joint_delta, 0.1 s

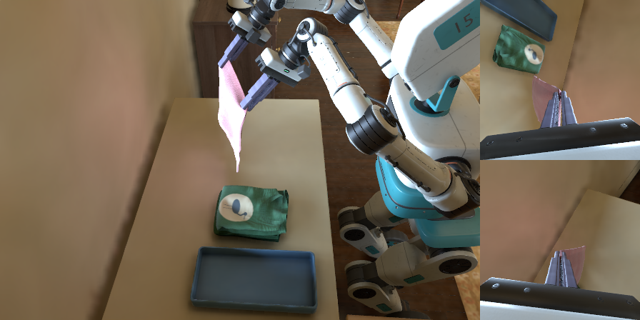R joints 134 37 -111 71 108 -69 -80, 654 -232 1105, 62 16 -77, -69 -34 -64, 3. L joints 131 2 -93 68 89 -94 -2, 566 -2 1118, 64 13 -76, 68 36 64, 8. Torso joints 207. Base. Camera 503 862 1790, 7 -69 -72, -100 -6 -5

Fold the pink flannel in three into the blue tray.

R501501500503499501501498 L501500500502500499501498 B464500500
